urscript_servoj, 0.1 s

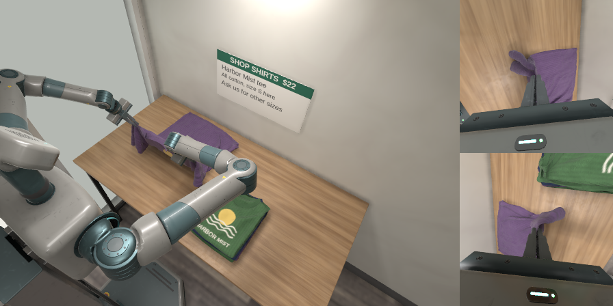R joints 86 19 -102 110 -124 78 7, 616 -4 256, 41 5 -91, -91 1 -41, 3. L joints 102 66 -123 114 -115 51 -33, 616 402 257, 41 -5 -91, 91 -1 41, 3. Torso joints 934. Base. Camera 31 -583 1319, 53 33 -78, 57 -82 4
servoj([1.4975, 0.3354, -1.7778, 1.9217, -2.1600, 1.3578, 0.1226]) # right
rq_move(249) # right
servoj([1.7801, 1.1511, -2.1446, 1.9855, -2.0112, 0.8821, -0.5799]) # left
rq_move(249) # left
set_torso([0.934])
set_base([0.000, 0.000, 0.0000])

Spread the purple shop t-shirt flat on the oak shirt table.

servoj([1.4318, 0.3293, -1.8132, 1.9661, -2.2046, 1.3650, 0.1865]) # right
rq_move(245) # right
servoj([1.6912, 1.1829, -2.1422, 2.0290, -2.0812, 0.8731, -0.5374]) # left
rq_move(245) # left
set_torso([0.936])
set_base([0.000, 0.000, 0.0003])
